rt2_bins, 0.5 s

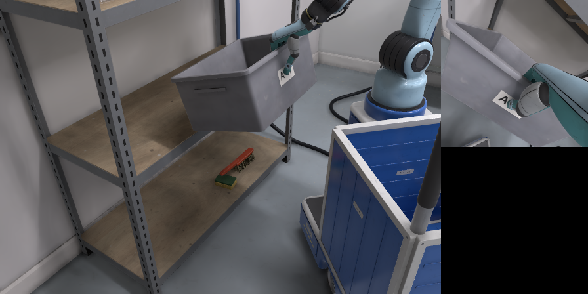R 237 413 840, 2 3 -100, 63 78 3, 0, tips 18 43 148, 25 59 149, 5 59 148, -16 57 145, -32 62 129. Camera -887 739 1344, 82 -9 -56, -14 -99 -5

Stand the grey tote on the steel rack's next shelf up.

0 208 177 130 134 122 127 255 128 128 128 128 128 128 128 128 128 128 128 128 128 128 128
